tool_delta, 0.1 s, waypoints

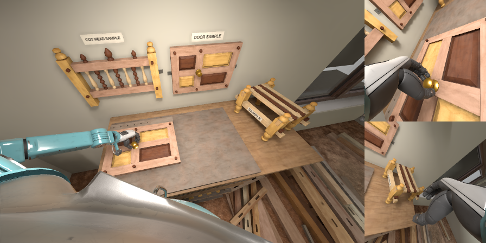R 549 287 209, 9 98 19, 41 -21 89, 58, tips 15 11 125, 21 84 126, 5 84 126. L -283 628 357, 0 100 0, -48 0 -88, 32, tips 15 -23 125, 24 -70 125, 7 -71 125. Base. Head 19 50. Camera 703, 0 77 64, 100 0 0

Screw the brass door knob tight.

R500500500500500500501t500500500i500501500m500500500 L501500500500500447499t500500500i500501500m500499500 E495500
